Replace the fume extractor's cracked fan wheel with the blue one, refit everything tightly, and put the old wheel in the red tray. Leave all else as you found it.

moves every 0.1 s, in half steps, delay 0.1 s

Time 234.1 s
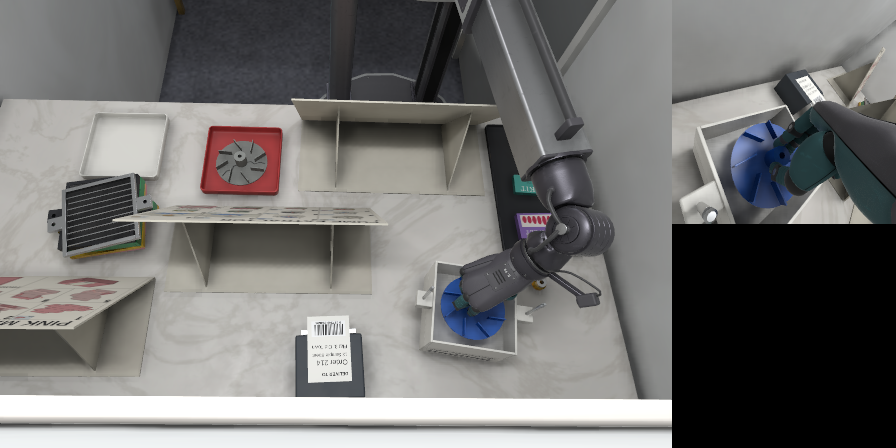C567 R568696296507600503408507461017t514530621i524562623m506562623r492529564l483530556e585642333

R500534500
R498534500
R498530500
R498518500
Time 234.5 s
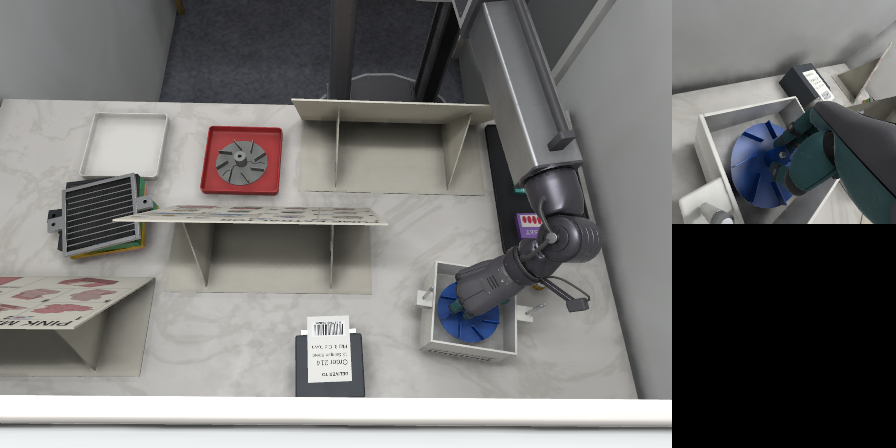C567 R568703296507600503408507461017t514530621i524562623m505562623r492529564l483530556e585649333

hold
hold
R498502500t502515495i498491498m500492497r500500499
Rt501505499i499497500m500497499
Rt500499500i500501500m500501500r499500500l499500500
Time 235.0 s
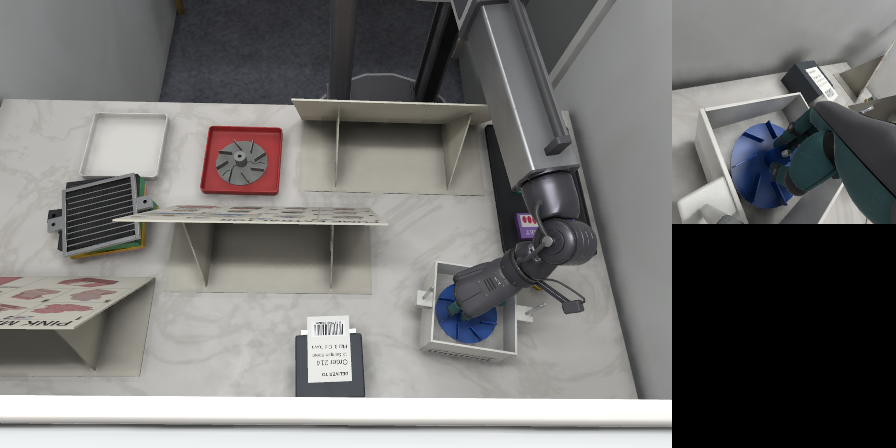C567 R568706296507600503408507461017t514530621i524562623m505562623r492529564l483530556e585651333

Rr499500500l500500499
Ri500501500m500501500r500500499l501500500
R498500500t500499500i500501500m500501500r501500500l501500500
R498498500t500498500i500503500m500503500
R500492500t500493500i500509500m500509500r500500503l500501504
R512470504m500508500l500500505
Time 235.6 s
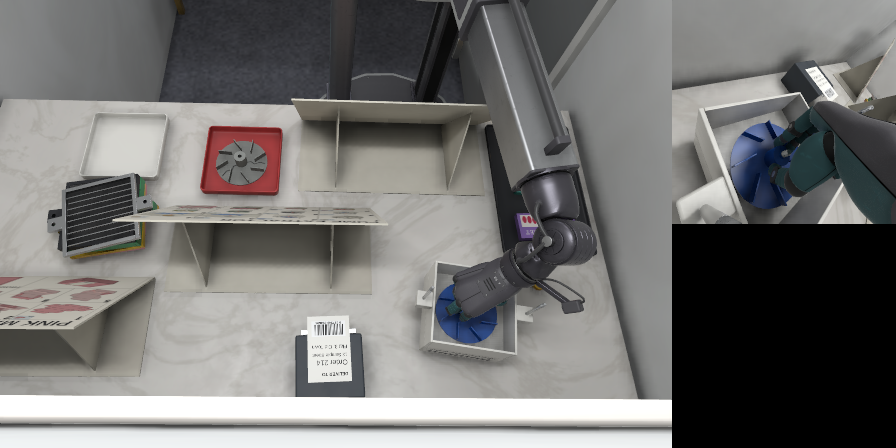C567 R568706296507600503408507461022t514527622i524565623m505564623r492529564l483530556e585651333

R526450509500500502500t501496500i500505499r499501509l500501510
R549444518498500504500t501500501m501501500l500500506
R569450526498500504500t501502500i500499500r499501504l500501509
R581466533498494504500r500501503l500501506
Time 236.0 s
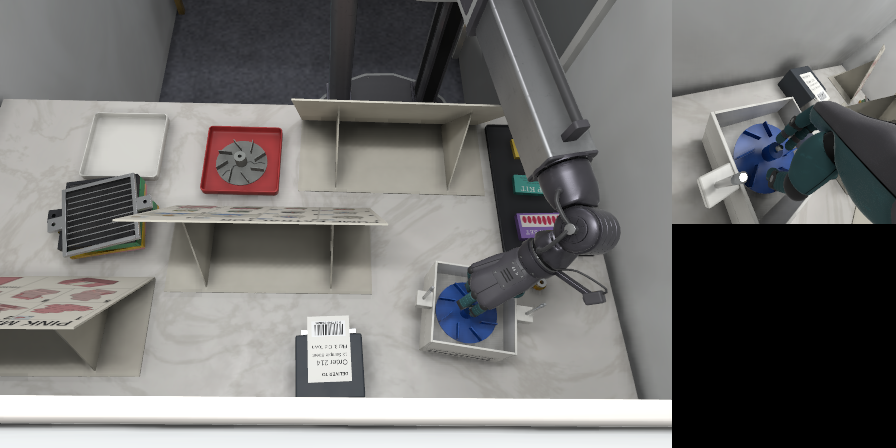C567 R574697298505600502408505461035t515522622i524572623m506572623r492530572l482531564e591643336

R587482535498486504500t500501500r500501503l500501505
R587500537500480504500r500501503
R587514537500476502500l500501502
R581532535500476502500r500500501
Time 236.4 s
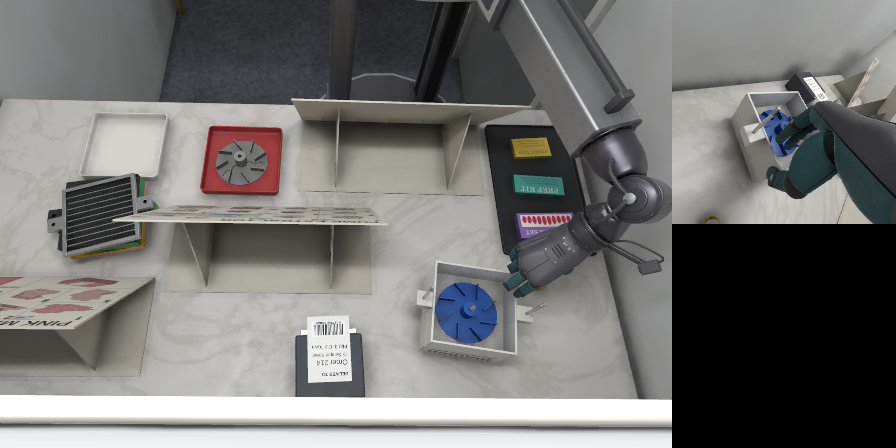C567 R593692305501600501412502453033t515524622i524571623m506572623r492531577l482532569e607640345

R573548530498476502500
R555564522498482500500
R537574517500488500500
R518572509500492500500
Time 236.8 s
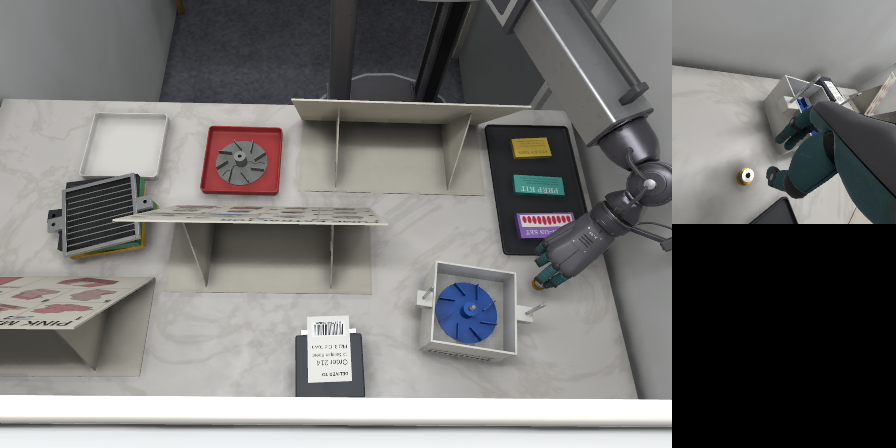C567 R609702312500600499421499439033t515524622i524571623m506572623r492531578l482532570e618649355

R508558502
R500532500
R498510500
hold
